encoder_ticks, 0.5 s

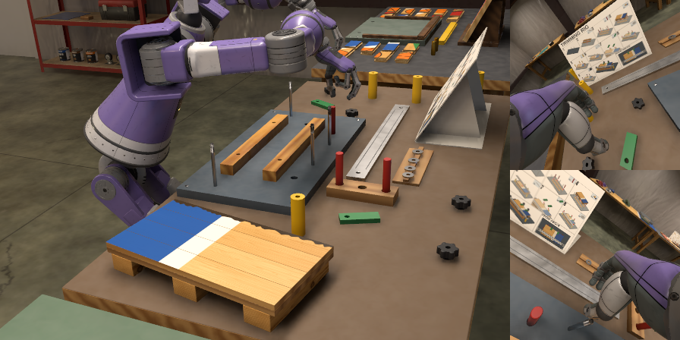R joints 123 8 -90 101 -121 100 -76, 504 74 177, 0 1 -100, 97 -25 0, 34, tips 15 22 124, 24 71 126, 7 72 126, -10 40 66. L joints 82 104 -50 109 93 -55 10, 433 469 208, 0 0 -100, -100 1 0, 52, tips 15 -13 125, 21 -80 125, 4 -80 125, -13 -81 122. Torso joints 403. Base. Camera 555 -1596 716, -17 89 -42, 99 16 -5
3449,2137,1025,3192,670,3181,1189,34,15,22,124,24,71,126,7,72,126,-10,40,66,2986,3227,1476,3292,3109,1423,2159,52,15,-13,125,21,-80,125,4,-80,125,-13,-81,122,403,0,0,2048

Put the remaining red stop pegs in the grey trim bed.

3449,2392,1014,3256,653,3080,1031,38,15,21,124,24,73,125,7,73,126,-10,41,66,2986,3227,1477,3292,3108,1422,2160,52,15,-14,125,21,-81,125,4,-80,125,-13,-81,122,403,0,0,2048
